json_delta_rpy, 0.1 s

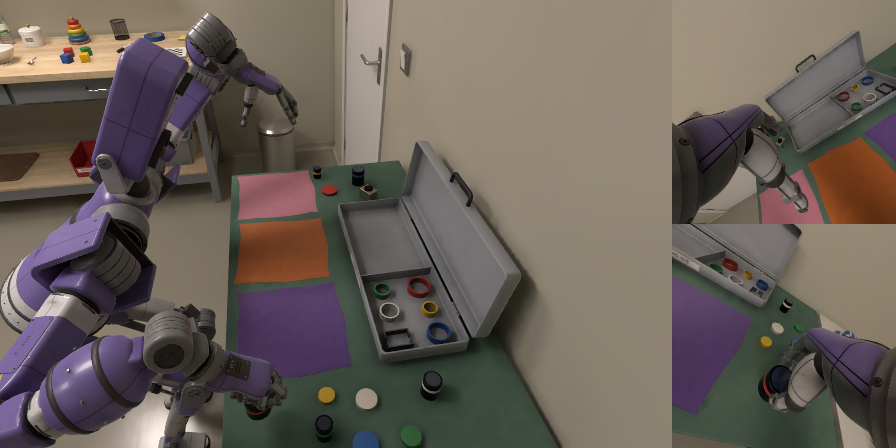R 361 -437 894, 0 1 -100, 98 -18 0, 41, tips 15 18 124, 24 74 125, 6 74 125, -10 42 57. L 440 108 1166, 0 0 -100, -100 0 0, 96, tips 15 12 123, 21 -106 124, 4 -106 125, -13 -107 122. Base. Camera 437 -832 1613, 14 76 -64, 98 -18 0

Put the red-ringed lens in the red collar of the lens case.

{"right": {"position": {"x": 17.9, "y": 10.8, "z": 2.5}, "grip": 0.27, "ring": {"ring_x": 0.0, "ring_y": 1.7, "ring_z": -1.6}}}
